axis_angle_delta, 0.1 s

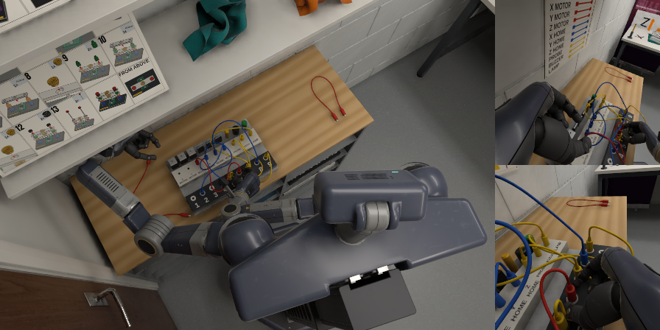R 389 140 55, 66 14 -74, 24 -97 3, 13, tips 15 27 124, 15 66 125, 6 44 72, -10 40 64, -22 39 59. L 453 389 309, -36 -62 -70, -86 50 0, 12, tips 15 -28 125, 15 -66 125, 7 -43 74, -10 -40 66, -22 -39 59. Base. Camera -40 253 1444, 31 -10 -95, -29 -96 1

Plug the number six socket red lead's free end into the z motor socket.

right position: -0.6 0.0 1.5; rotation: -0.76 0.48 0.43 0.2; gripper: 1.6; thumb: -0.3 -0.3 0.0; index: 0.0 0.0 0.0; middle: 0.0 0.0 0.2; ring: 0.0 0.0 0.2; little: 0.0 0.0 0.0
left position: 0.0 0.0 0.0; gripper: 1.2; thumb: -0.1 0.0 0.0; index: 0.0 0.0 0.0; middle: 0.0 0.0 -0.1; ring: 0.0 0.0 0.0; little: 0.1 0.0 0.0
base: 0.0 0.0 0.0
